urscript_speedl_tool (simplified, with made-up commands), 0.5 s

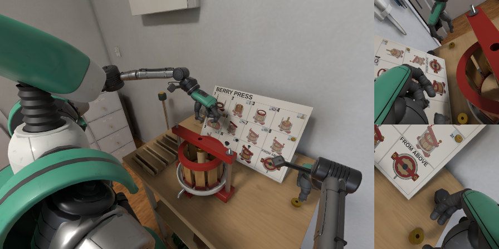R 314 498 333, 0 100 0, 52 0 85, 39, tips 15 20 124, 24 74 125, 6 74 125, -10 40 66, -21 39 60. L 47 381 587, 3 99 -10, -86 8 50, 16, tips 17 -25 106, 17 -69 108, 6 -44 74, -10 -41 66, -22 -39 60. Base. Camera 580, -5 54 84, 100 10 0

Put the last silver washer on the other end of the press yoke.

right: speedl(in_tool([-0.001, 0.001, 0.058, 0.00, 0.00, -0.05]), a=5)
right: rq_move(151)
right: set_thumb([0.000, 0.000, 0.000])
right: set_index([0.000, 0.000, 0.000])
right: set_middle([0.000, 0.000, 0.000])
right: set_ring([0.000, 0.000, 0.000])
right: set_little([0.000, 0.000, 0.000])
left: speedl(in_tool([-0.151, 0.170, 0.051, -0.01, -0.14, -0.04]), a=5)
left: rq_move(212)
left: set_thumb([0.000, 0.000, 0.000])
left: set_index([0.000, 0.000, 0.000])
left: set_middle([0.000, 0.000, 0.000])
left: set_ring([0.000, 0.000, 0.000])
left: set_little([0.000, 0.000, 0.000])
set_base([0.000, 0.000, 0.000])
